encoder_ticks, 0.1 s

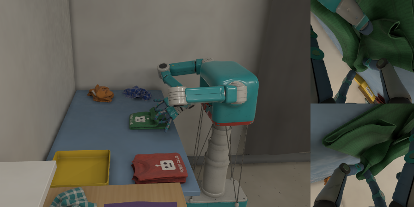R joints 80 32 -93 130 20 -103 96, 425 -81 51, 81 1 -59, 55 34 76, 1, tips 0 -5 122, 98 0 107, 0 9 123, -98 0 106. L joints 92 28 -103 128 -152 99 -32, 427 72 50, 81 1 -59, -55 -34 -76, 25, tips 0 10 123, 99 0 106, 0 -29 123, -98 0 106. Torso joints 354. Base. Camera 607 1560 786, -10 -92 -38, -100 9 4
2955,2413,988,3531,2274,872,3141,1,0,-5,122,98,0,107,0,9,123,-98,0,106,3090,2369,882,3506,314,3176,1684,25,0,10,123,99,0,106,0,-29,123,-98,0,106,354,0,0,2048

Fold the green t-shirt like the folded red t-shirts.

2955,2413,988,3531,2273,872,3141,0,0,-3,120,98,0,106,0,1,119,-98,0,106,3090,2369,882,3506,314,3176,1684,26,0,10,123,100,0,104,0,-30,123,-98,0,106,354,0,0,2048
